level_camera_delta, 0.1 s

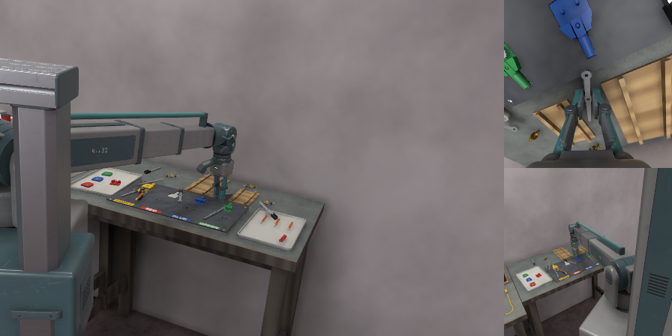R -41 591 1454, 4 100 5, -75 0 66, 15. Base. Camera 607, 4 31 95, 99 -13 0

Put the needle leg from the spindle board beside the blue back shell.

R500491500500500500501 B500500500
